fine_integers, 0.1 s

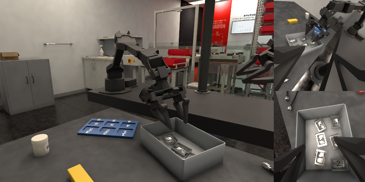R 398 97 886, 16 49 -86, 96 -29 2, 66. L 300 243 1024, 22 -81 -55, -93 -34 13, 66. Camera 854 283 1107, -78 -57 -25, -59 81 -1
39788,9653,88638,-22119,-16519,-6305,6562,29994,24336,102401,19413,-12600,9320,6600

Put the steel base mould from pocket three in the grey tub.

39167,7914,92012,-22158,-16473,-6331,6562,29982,24340,102381,19420,-12590,9310,6600
